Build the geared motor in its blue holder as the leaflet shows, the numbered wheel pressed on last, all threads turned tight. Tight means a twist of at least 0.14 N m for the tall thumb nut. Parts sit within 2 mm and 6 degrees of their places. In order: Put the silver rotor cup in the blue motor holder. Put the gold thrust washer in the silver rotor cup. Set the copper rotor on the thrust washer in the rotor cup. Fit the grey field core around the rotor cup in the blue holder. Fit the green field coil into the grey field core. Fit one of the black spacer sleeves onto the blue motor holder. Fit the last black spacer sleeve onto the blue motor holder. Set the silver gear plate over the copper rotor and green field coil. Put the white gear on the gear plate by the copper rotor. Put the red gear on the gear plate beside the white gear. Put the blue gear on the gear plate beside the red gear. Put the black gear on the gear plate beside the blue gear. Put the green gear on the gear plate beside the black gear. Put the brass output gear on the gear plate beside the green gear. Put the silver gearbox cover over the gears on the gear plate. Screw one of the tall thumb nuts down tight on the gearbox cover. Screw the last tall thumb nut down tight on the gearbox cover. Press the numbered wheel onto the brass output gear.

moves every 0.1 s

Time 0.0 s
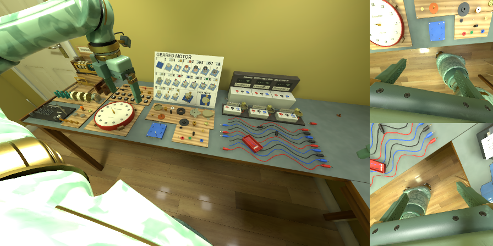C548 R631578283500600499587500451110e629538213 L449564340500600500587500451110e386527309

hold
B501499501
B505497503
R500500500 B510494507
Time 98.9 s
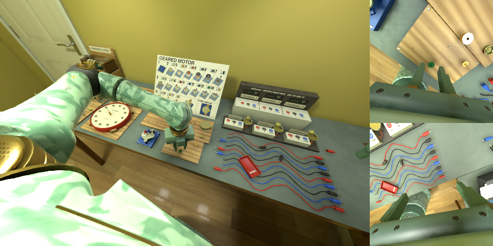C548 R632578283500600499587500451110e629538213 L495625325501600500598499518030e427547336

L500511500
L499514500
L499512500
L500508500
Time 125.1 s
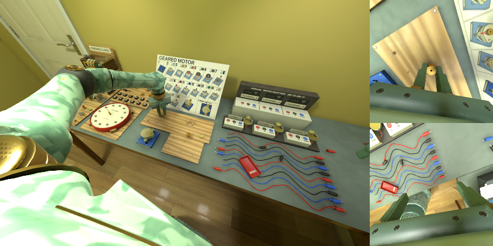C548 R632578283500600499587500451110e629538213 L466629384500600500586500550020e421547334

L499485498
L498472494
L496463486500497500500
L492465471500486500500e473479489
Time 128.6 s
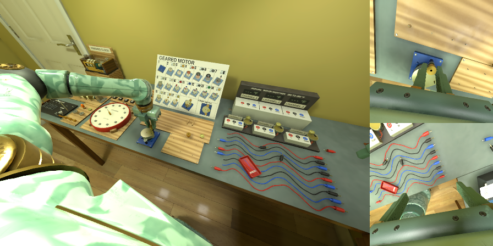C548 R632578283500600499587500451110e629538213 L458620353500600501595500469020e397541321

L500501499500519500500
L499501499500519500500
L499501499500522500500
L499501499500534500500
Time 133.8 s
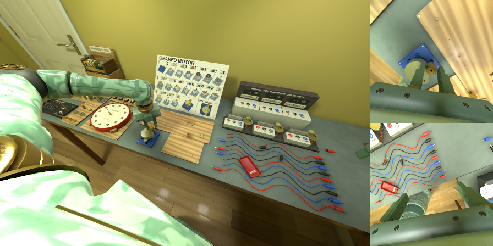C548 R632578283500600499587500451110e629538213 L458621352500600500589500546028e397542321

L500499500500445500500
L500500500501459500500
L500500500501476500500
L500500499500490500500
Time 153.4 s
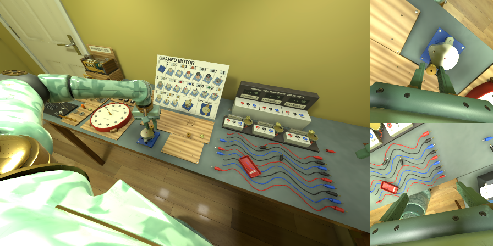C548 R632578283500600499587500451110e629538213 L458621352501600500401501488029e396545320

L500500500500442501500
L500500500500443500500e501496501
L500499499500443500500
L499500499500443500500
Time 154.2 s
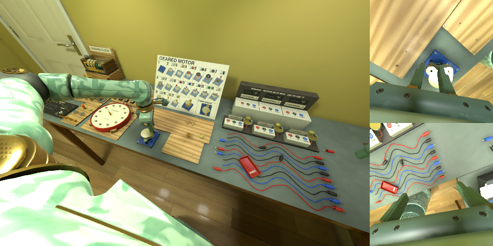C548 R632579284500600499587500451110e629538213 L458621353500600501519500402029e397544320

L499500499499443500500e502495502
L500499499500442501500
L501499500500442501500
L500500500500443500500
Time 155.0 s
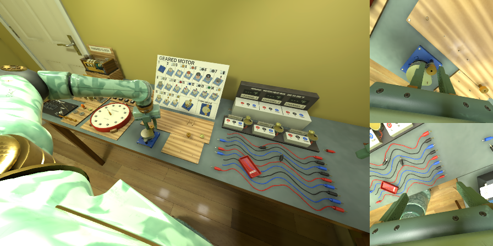C548 R632578283500600499587500451110e629538213 L458621352500600500597500526029e397542321

L500500500500443500500
L500500500500446500500e501496501
L500500499500459500500
L500500499500476500500
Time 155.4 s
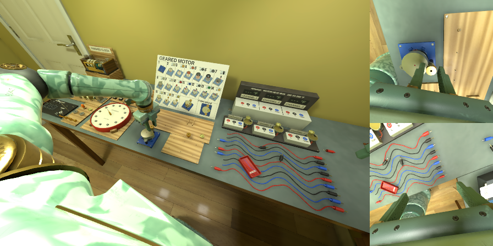C548 R632578283500600499587500451110e629538213 L458621353500600500555500584029e397541321

L500500499500490500500
L500500500500497500500
hold
hold
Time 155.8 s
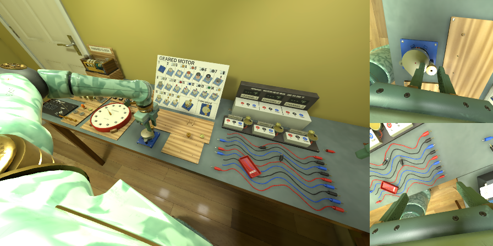C548 R632578284500600499587500451110e629538213 L458621353500600500546500589029e397541321

L500500500500523500470
L500500500500546500500
L499500499500556500500
L500500500500557499500
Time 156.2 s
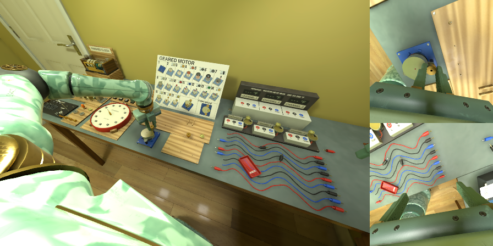C548 R632578284500600499587500451110e629538213 L458621352500600500584500554020e397542321

L500500500500557499500
L500500500500557499500
L500500500500557500500e501499501
L500500500500557499500
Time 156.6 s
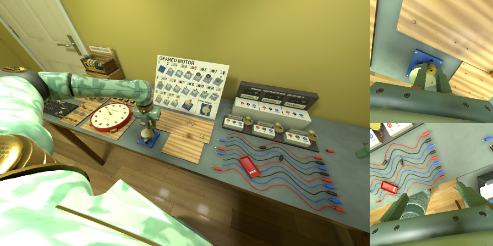C548 R632578284500600499587500451110e629538213 L458621352500600500597500476020e397543321

L500500500500558499500
L500500500500555499500
L500500500500542500500
L500500500500487500500
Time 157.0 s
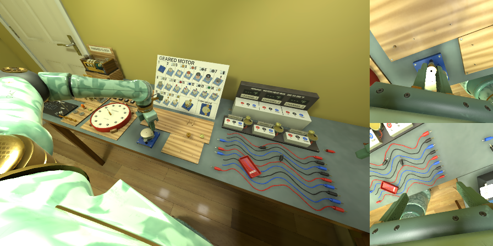C548 R632578283500600499587500451110e629538213 L458621353500600500556500417020e397543321

hold
hold
hold
hold
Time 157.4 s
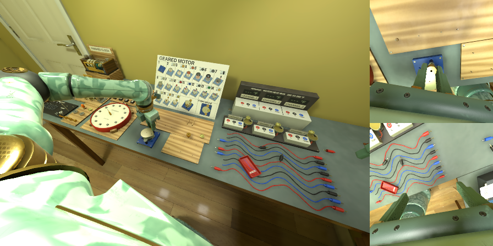C548 R632578284500600499587500451110e629538213 L458621353500600500575500434020e397543321

L500500500500520500500
L500500500500537500500
L500500500500535500500
L500500500500522500500
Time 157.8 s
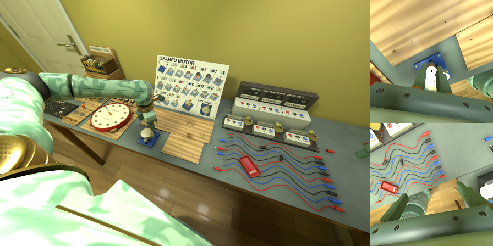C548 R632578284500600499587500451110e629538213 L458621353500600500546500411020e397544321

L500500500500510500500
hold
hold
L500500500500504500500
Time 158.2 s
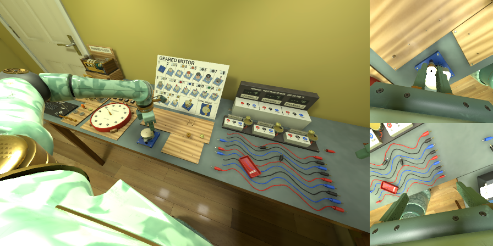C548 R632578284500600499587500451110e629538213 L458621353500600500538500407020e397544321

L500500500500508499500
L500500500500512499500
L500500500500512500500
L500500500500508500500
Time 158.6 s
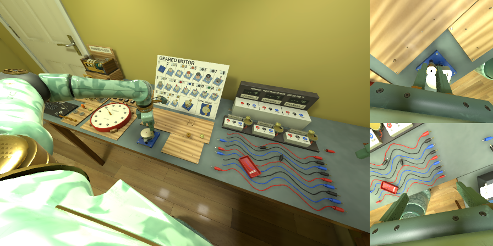C548 R632578284500600499587500451110e629538213 L458621353500600500524500403020e397544321

hold
L500500500500501500500
hold
L500500500500504500500
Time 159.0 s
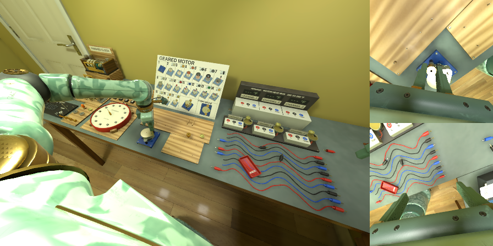C548 R632578284500600499587500451110e629538213 L458621353500600500521500402020e397544321

L500500500500523500500
L500500500501544499500e500498500
L500500500501555499500
L500500500501558500500
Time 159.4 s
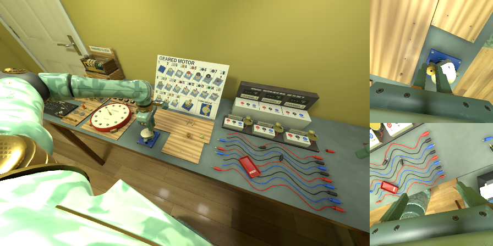C548 R632578284500600499587500451110e629538214 L458621353500600500470500405020e397544321

L500500500500558500500
L500500500500556500500
L500500500500542499500
L500500500500528499500
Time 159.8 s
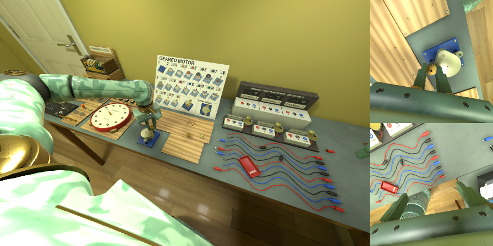C548 R632578284500600499587500451110e629538213 L458621352500600500413500450020e397545320

L500500500500521499500
L500500500501520499500
L500500500501519499500
L500500500500519500500
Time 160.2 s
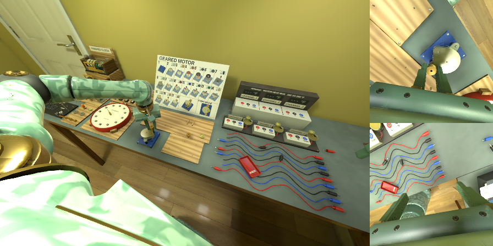C548 R632578284500600499587500451110e629538213 L458621352500600500403500477020e397545320

L500500500500499500500
hold
hold
hold
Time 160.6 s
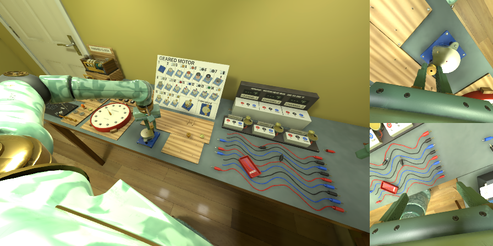C548 R632578284500600499587500451110e629538213 L458621352500600500403500476020e397545320

hold
L500500500500519500500
L500500500500537500500
L500500500500535500500
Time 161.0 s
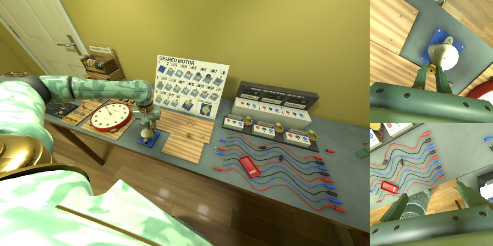C548 R632578284500600499587500451110e629538213 L458621352500600500400500508020e397546320

L500500500500522500500
L500500500500511500500
hold
hold
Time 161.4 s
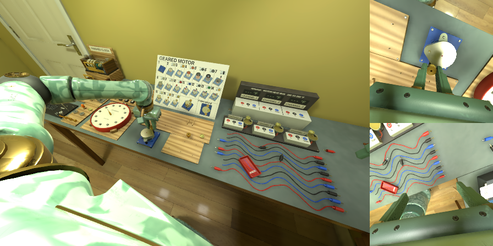C548 R632578284500600499587500451110e629538213 L458621352500600500402500521020e397546320

L500500500500500500510
L500500500500500500507
hold
hold
L500499499
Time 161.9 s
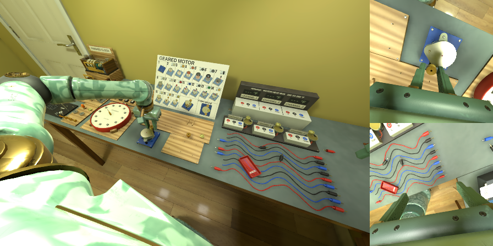C548 R632578284500600499587500451110e629538213 L458621353500600500402500521027e397546320

L500494499
L501488499500498499500
L511486499500486500500
L521489497500471500500
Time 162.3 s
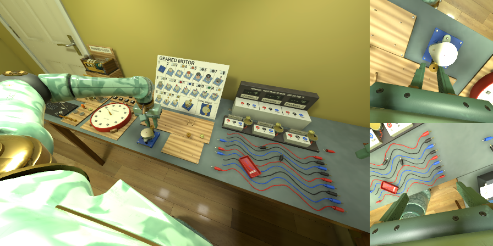C548 R632578284500600499587499451110e630538214 L461617352500600500400500508027e397545320

L532494496500458500500e523499517
L538497495500450500509e529498520
L540499495500447500500e531498520
L540500495500446500500
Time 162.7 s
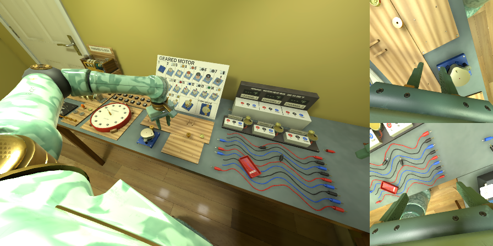C548 R632578283500600499587499451110e629538213 L476616350500600500419500442036e407545328

L540500495500446500500
L540499495500446500500
L540499494500446500500
L540499494500446500500
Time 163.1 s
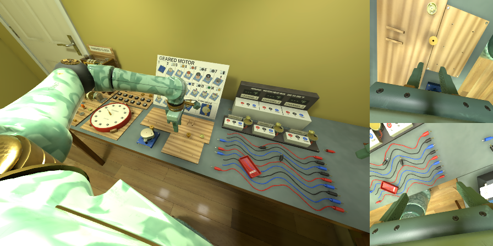C548 R632578283500600499587499451110e629538213 L493616348500600500483500402036e422544334

L538500495500449500500
L533502496501454500500
L520511497501471500500
L508520498
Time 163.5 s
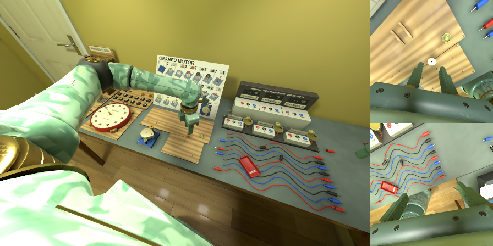C548 R632578284500600499587500451110e629538213 L505619347500600501535501406036e435543338

L501522499
L499516500
L499508500
hold
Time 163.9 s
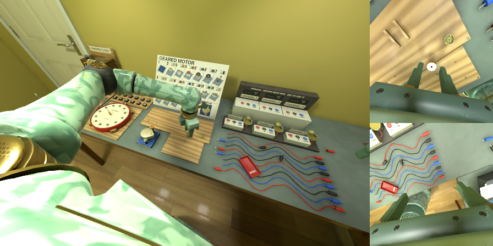C548 R632578283500600499587500451110e629538213 L505625347500600501535501406036e436547338

hold
hold
L500504499499491500500
L500508499499483500500e503500500
L500509499500486500500e503500500
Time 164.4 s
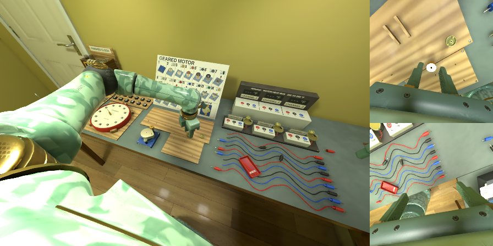C548 R632578283500600499587500451110e629538213 L505627347500600500546500411036e437548338

L500507500
L499505499500498500500
L500502500500499500464
hold
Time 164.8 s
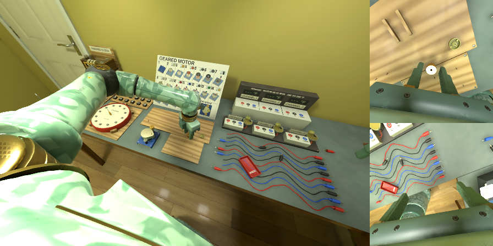C548 R632579284500600499587500451110e629538213 L505629347500600500551500414034e438548338

L500500500
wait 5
L499500500
hold
hold
hold
L499494499
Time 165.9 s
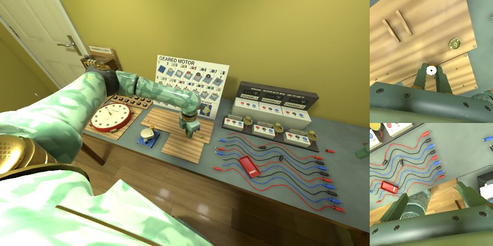C548 R632579284500600499587500451110e629538213 L505629347500600500551500414020e438548338

L498487499
L495476499
L489469497500497500500
L481470496500481500500
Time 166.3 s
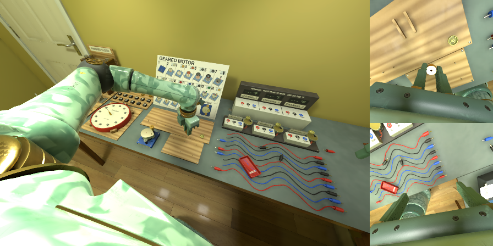C548 R632579284500600499587500451110e629538213 L503621346500600501552500415020e434543337

L474478494500464500500
L466484493499452500500
L459488492499449500500
L452492490499448500500
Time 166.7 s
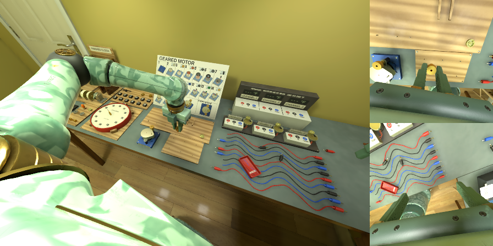C548 R632579284500600499587500451110e629538213 L489613344501600500592499460020e420537334

L449496489500449501500
L449499489500448501500
L450500489499448501500
L452500490499448500500
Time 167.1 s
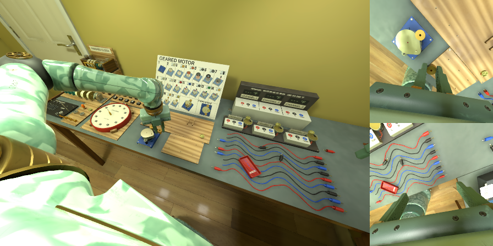C548 R632579284500600499587500451110e629538213 L469612340501600501595499532020e401537324

L454501490500450500500
L464506492500460501500
L475511495500471501500
L487514497500484500500
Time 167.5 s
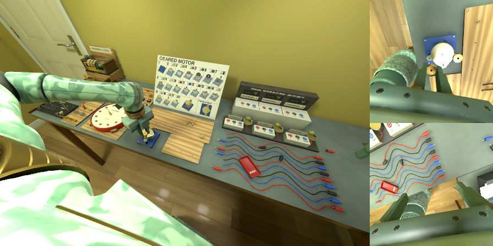C548 R632579284500600499587500451110e630538214 L454615336500600500561499579020e388539312

L494513499
L498508499
hold
hold
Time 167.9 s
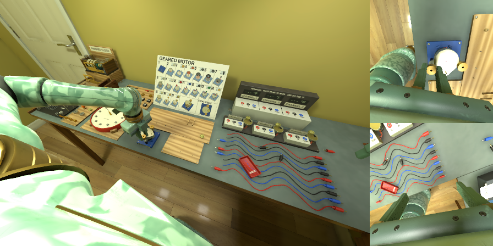C548 R632579284500600499587500451110e629538213 L452619336501600501557499582020e387540311

hold
hold
hold
L501499500
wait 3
L500500500
hold
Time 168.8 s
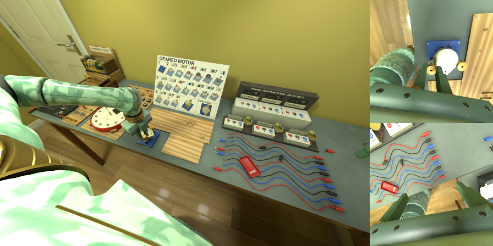C548 R632579284500600499587500451110e629538213 L452619336501600501557499582020e388540312

L499502500499500501500
L499503500
L500504500500500500500
L500504500
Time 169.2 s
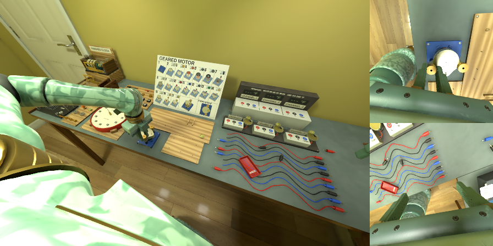C548 R632579284500600499587500451110e629538213 L452620336500600500557500582020e388540312

L500503499
hold
L500499500
hold
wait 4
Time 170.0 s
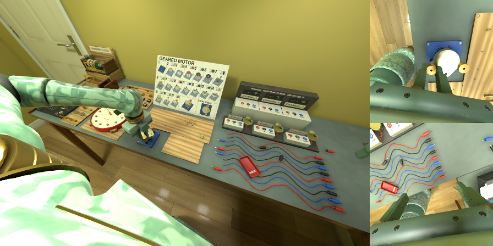C548 R632579284500600499587500451110e629538213 L452620336500600500557500582020e388541312

L500500500500505500500
L500500500500513500500
L500500500500530500500
L500500500500546500500
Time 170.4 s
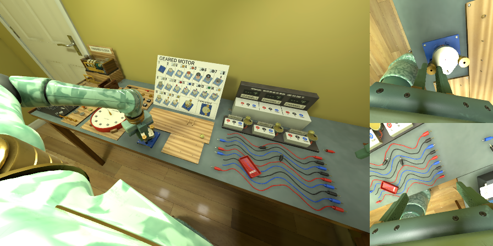C548 R632579284500600499587500451110e629538213 L452620336500600500579500561020e388541312

L500500500500554500500
L500500500500556500500
L500500500500556500500
L500500500500556499500
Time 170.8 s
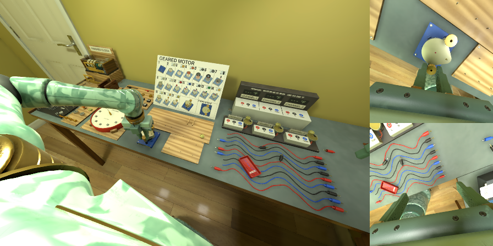C548 R632579284500600499587500451110e629538213 L452620336500600500599500487020e388541312

L499500500500556499500
L499500500500556500500
L499500500500556500500
L499500500500557500500e501497502
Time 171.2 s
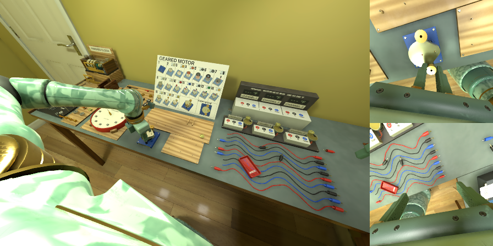C548 R632579284500600499587500451110e629538213 L452621336500600500559500419020e388542312

L499500500500557500500
L499500500500556500500
L499500500500556500500
L499500500500556500500
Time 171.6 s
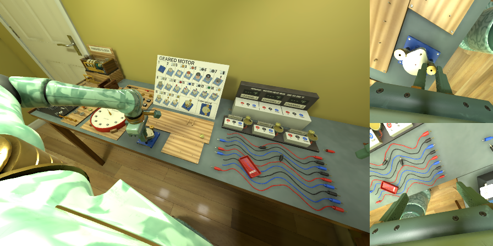C548 R632578284500600499587500451110e629538213 L452620336500600500483500401020e388541312

L499500500500557500500
L499500500500557500500
L499500500500556500500
L499500500500556500500
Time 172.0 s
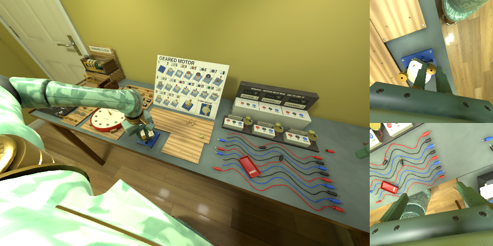C548 R632578284500600499587500451110e629538213 L452620336500600500417500444020e388541312

L499500500500556500500
L499500500500557500500
L499500500500557500500e500497501
L499500500500556500500
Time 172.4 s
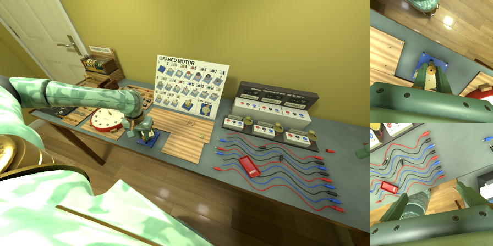C548 R632578284500600499587500451110e629538213 L452620336500600501402500522020e388541312

L500500500500556500500
L500500500500556500500
L500500500500556500500
L500500500499554500500
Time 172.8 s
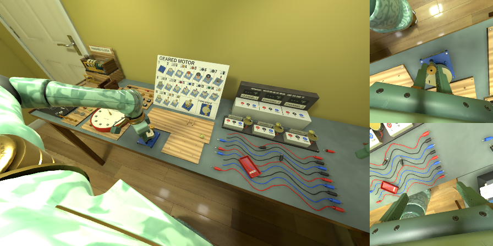C548 R632579284500600499587500451110e629538213 L452620336500600501447499585020e388541312

L500500500499540500500
L500500500500520500510
L500500500500488499509
L500500500500460499500
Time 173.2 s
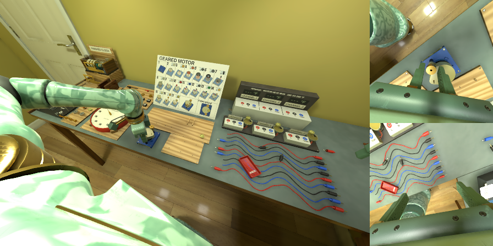C548 R632579284500600499587500451110e629538213 L452621336500600500457500590029e388542312

L499499500500445500500
L499499499500442500500
L500500499500443500500e500497501
L500500500500443500500
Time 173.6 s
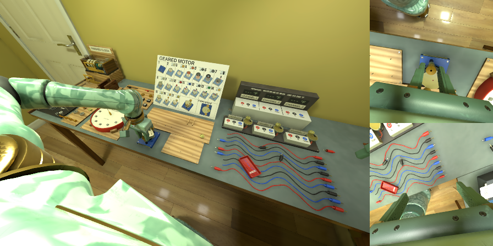C548 R632579284500600499587500451110e629539213 L452621336500600501405500530029e388542312

L500499500500443500500
L500500499499442500500
L500500500500442500500
L500500500500443501500
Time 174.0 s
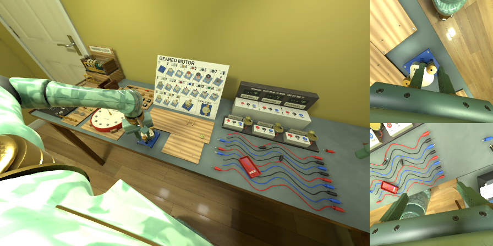C548 R632579284500600499587500451110e629539213 L452621336500600500413500450029e388542312

L500499499500443501500
L500499500500442500500
L500499500500442500500
L499500499500443500500e500497501
